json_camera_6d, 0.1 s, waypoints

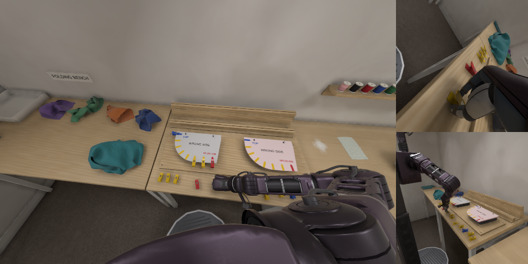R 96 262 637, 2 37 93, -100 -4 3, 7, tips 13 25 105, 13 53 106, 5 36 62, -8 34 55, -18 32 50. Base. Head -12 53. Camera 673, 0 -60 -80
{"arm": {"position": [0.096, 0.262, 0.637], "rotation": [-0.046, 0.930, -0.365, -0.999, -0.036, 0.034], "gripper": 0.007, "thumb": [0.013, 0.025, 0.105], "index": [0.013, 0.053, 0.106], "middle": [0.005, 0.036, 0.062], "ring": [-0.008, 0.034, 0.055], "little": [-0.018, 0.032, 0.050]}, "base": [0.000, 0.000, 0.000], "head": [-0.208, 0.930]}

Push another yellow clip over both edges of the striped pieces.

{"arm": {"position": [0.097, 0.259, 0.634], "rotation": [-0.036, 0.927, -0.374, -0.999, -0.029, 0.024], "gripper": 0.000, "thumb": [0.013, 0.032, 0.103], "index": [0.014, 0.045, 0.103], "middle": [0.005, 0.036, 0.062], "ring": [-0.008, 0.034, 0.054], "little": [-0.018, 0.033, 0.049]}, "base": [0.000, 0.000, 0.000], "head": [-0.206, 0.930]}
